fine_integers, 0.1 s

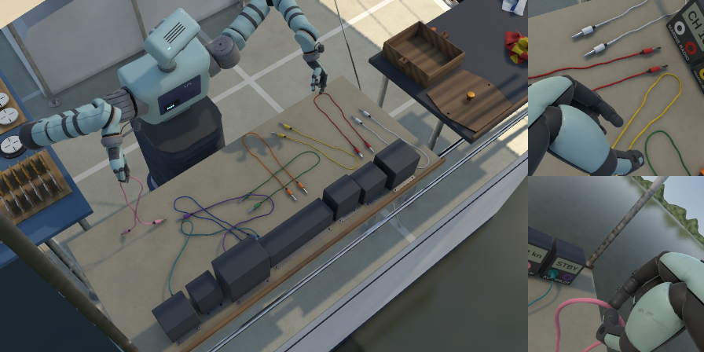R 424 -355 330, 27 -2 -96, 81 -54 23, 0, tips 15 31 91, 16 45 92, 6 38 53. L 438 417 220, 56 -66 -50, -18 -68 71, 18, tips 13 -18 104, 13 -61 105, 5 -36 62. Base. Camera 1367 -484 1628, -45 31 -84, 60 80 -3
42382,-35508,33046,26164,14238,3416,0,1469,3139,9071,1579,4453,9154,553,3791,5267,43824,41731,22033,21912,958,7752,1783,1280,-1813,10433,1294,-6087,10517,528,-3625,6239,0,0,0

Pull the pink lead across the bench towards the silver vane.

42197,-35970,32196,26411,13926,3234,43,1555,3928,8656,1666,3787,8793,553,3793,5259,43831,41708,22037,21893,979,7772,1765,1278,-1826,10434,1292,-6068,10513,526,-3633,6258,-3,7,0
